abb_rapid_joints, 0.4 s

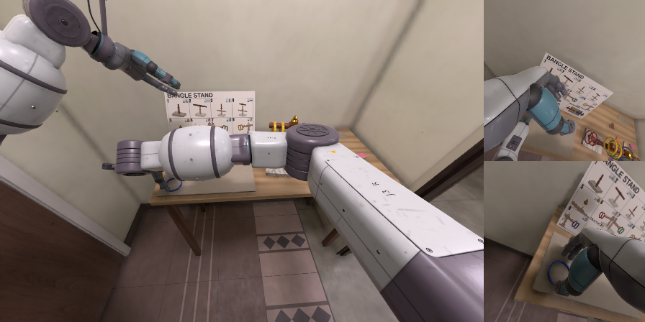R joints 108 -5 -95 92 41 -93 98, 631 325 43, 0 0 -100, 100 -1 0, 68, tips 21 14 153, 33 102 154, 9 102 154. L joints 90 59 -32 109 79 -82 99, 760 268 365, 14 -81 -58, -75 -47 47, 68, tips 22 -14 153, 33 -103 154, 9 -102 155. Torso joints 399. Base. Camera 230 6 554, 72 5 -70, 7 -100 0
T_ROB_R: MoveAbsJ [107.7,-4.8,-94.6,92.2,41.3,-92.7,98.2], vmax, fine, tool0;
T_ROB_R: g_MoveTo 67.5;
T_ROB_R: Set_thumb [21.2,14.4,152.9];
T_ROB_R: Set_index [33.4,102.2,154.3];
T_ROB_R: Set_middle [9.4,102.4,154.4];
T_ROB_L: MoveAbsJ [89.6,58.7,-32.3,108.6,78.9,-82.0,98.6], vmax, fine, tool0;
T_ROB_L: g_MoveTo 68.0;
T_ROB_L: Set_thumb [21.6,-14.0,153.0];
T_ROB_L: Set_index [33.2,-102.6,154.2];
T_ROB_L: Set_middle [9.3,-102.3,154.7];
Set_torso [399.3];
Set_base [0.0,0.0,0.0];

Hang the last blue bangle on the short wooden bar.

T_ROB_R: MoveAbsJ [105.6,-4.7,-94.0,91.9,39.3,-92.9,97.5], vmax, fine, tool0;
T_ROB_R: g_MoveTo 67.7;
T_ROB_R: Set_thumb [21.3,14.6,152.9];
T_ROB_R: Set_index [33.4,101.9,154.3];
T_ROB_R: Set_middle [9.4,102.0,154.4];
T_ROB_L: MoveAbsJ [89.4,58.7,-32.4,108.6,78.8,-81.8,98.6], vmax, fine, tool0;
T_ROB_L: g_MoveTo 67.9;
T_ROB_L: Set_thumb [21.7,-14.2,153.0];
T_ROB_L: Set_middle [9.3,-102.7,154.6];
Set_torso [401.1];
